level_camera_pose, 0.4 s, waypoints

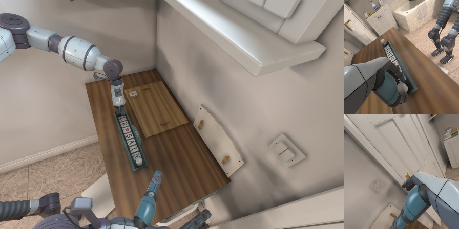R 55 432 93, 53 40 75, 79 10 -61, 119, tips 21 -14 152, 30 130 154, 6 130 155. L -260 786 659, -11 98 19, -39 -22 89, 30, tips 22 -33 152, 33 -84 154, 8 -83 154. Base. Camera 855, 7 78 62, 100 -9 0
R514608273553540575579510439119t500500500i500500500m500500500 L435697415489598519461478589030t500500500i500500500m500500500 B500500500

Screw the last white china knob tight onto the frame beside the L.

R514608273553540575578510439119 L435696415481598509412479542027t501498500
